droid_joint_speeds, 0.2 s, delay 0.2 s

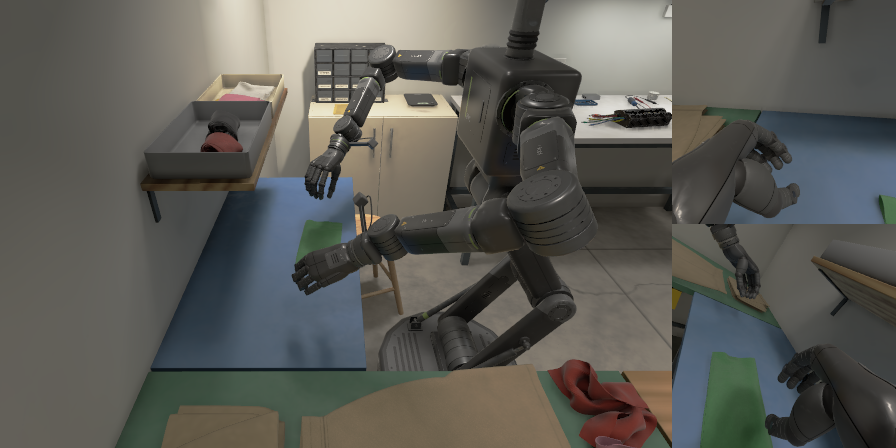R joints 85 45 -117 105 12 -4 70, 457 -55 931, 16 35 -92, 50 78 39, 41, tips 15 19 125, 21 75 125, 4 75 125, -13 75 122, -28 77 109. L joints 83 73 -118 113 1 -31 137, 484 308 933, 35 -47 -81, -89 -44 -12, 26, tips 15 -27 124, 21 -67 125, 4 -68 125, -13 -68 121, -28 -70 109. Torso joints 369. Base. Camera 431 1033 1538, -1 -84 -55, -100 1 0

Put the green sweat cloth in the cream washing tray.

[0.30, -0.50, -0.47, -0.34, 0.09, 0.34, 0.04, 0.54, 0.001, -0.007, 0.000, 0.000, 0.000, 0.000, 0.000, 0.000, 0.000, 0.000, 0.000, 0.000, 0.000, 0.000, 0.000, 0.00, 0.00, 0.00, 0.01, 0.00, -0.01, 0.00, 0.73, 0.000, 0.000, 0.000, 0.000, 0.000, 0.000, 0.000, 0.000, 0.000, 0.000, 0.000, 0.000, 0.000, 0.000, 0.000, 0.000, 0.000, 0.000, 0.00]
